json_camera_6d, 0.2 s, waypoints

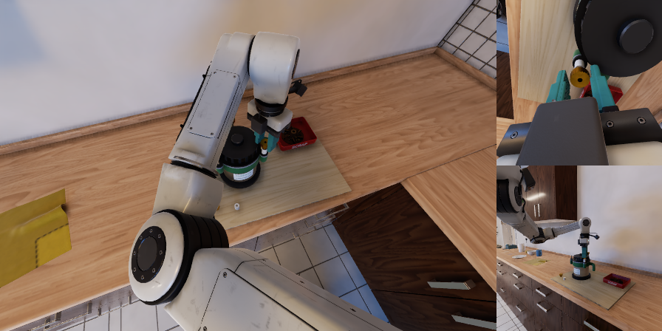R 48 -65 510, 0 52 85, -73 -58 36, 32. Base. Head -14 59. Camera 600, 0 -52 -86
{"arm": {"position": [0.048, -0.065, 0.510], "rotation": [-0.680, 0.628, -0.379, -0.734, -0.579, 0.355], "gripper": 0.032}, "base": [0.000, 0.000, 0.000], "head": [-0.250, 1.026]}

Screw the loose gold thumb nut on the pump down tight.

{"arm": {"position": [0.048, -0.064, 0.509], "rotation": [-0.680, 0.628, -0.379, -0.733, -0.580, 0.355], "gripper": 0.000}, "base": [0.000, 0.000, 0.000], "head": [-0.248, 1.025]}
